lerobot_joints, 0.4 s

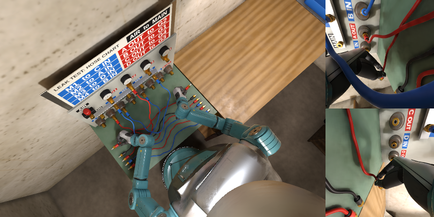R joints 16 12 -32 97 -38 -85 16, 470 -268 903, 1 -71 -71, 100 -1 2, 0, tips 12 40 125, 17 55 127, 7 45 62. L joints 25 17 -49 94 -29 -95 28, 471 236 903, 1 71 -71, -100 -2 -2, 0, tips 14 -39 125, 16 -57 126, 7 -45 63. Torso joints 411. Base. Camera 236 106 2104, 19 -16 -97, -64 -77 0
{"right_j1.pos": 15.5, "right_j2.pos": 12.0, "right_j3.pos": -32.4, "right_j4.pos": 97.1, "right_j5.pos": -37.7, "right_j6.pos": -85.2, "right_j7.pos": 15.7, "right_grip.pos": 0, "right_thumb_x.pos": 11.5, "right_thumb_y.pos": 40.0, "right_thumb_z.pos": 124.6, "right_index_x.pos": 16.7, "right_index_y.pos": 55.2, "right_index_z.pos": 126.6, "right_middle_x.pos": 6.7, "right_middle_y.pos": 45.1, "right_middle_z.pos": 62.4, "left_j1.pos": 25.3, "left_j2.pos": 16.9, "left_j3.pos": -49.0, "left_j4.pos": 94.3, "left_j5.pos": -29.5, "left_j6.pos": -94.8, "left_j7.pos": 27.9, "left_grip.pos": 0, "left_thumb_x.pos": 14.3, "left_thumb_y.pos": -38.7, "left_thumb_z.pos": 125.2, "left_index_x.pos": 15.7, "left_index_y.pos": -57.2, "left_index_z.pos": 126.4, "left_middle_x.pos": 6.6, "left_middle_y.pos": -45.0, "left_middle_z.pos": 62.7, "t1.pos": 410.9, "forward.pos": 0.0, "left.pos": 0.0, "turn_left.pos": 0.0}

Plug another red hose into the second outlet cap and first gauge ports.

{"right_j1.pos": 15.5, "right_j2.pos": 12.0, "right_j3.pos": -32.4, "right_j4.pos": 97.2, "right_j5.pos": -37.7, "right_j6.pos": -85.2, "right_j7.pos": 15.7, "right_grip.pos": 0, "right_thumb_x.pos": 15.7, "right_thumb_y.pos": 51.7, "right_thumb_z.pos": 121.1, "right_index_x.pos": 18.7, "right_index_y.pos": 39.6, "right_index_z.pos": 121.3, "right_middle_x.pos": 6.7, "right_middle_y.pos": 45.1, "right_middle_z.pos": 62.3, "left_j1.pos": 25.3, "left_j2.pos": 16.9, "left_j3.pos": -49.0, "left_j4.pos": 94.3, "left_j5.pos": -29.5, "left_j6.pos": -94.8, "left_j7.pos": 27.9, "left_grip.pos": 0, "left_thumb_x.pos": 16.3, "left_thumb_y.pos": -52.5, "left_thumb_z.pos": 121.0, "left_index_x.pos": 17.9, "left_index_y.pos": -43.1, "left_index_z.pos": 121.4, "left_middle_x.pos": 6.5, "left_middle_y.pos": -45.0, "left_middle_z.pos": 63.2, "t1.pos": 410.9, "forward.pos": 0.0, "left.pos": 0.0, "turn_left.pos": 0.0}
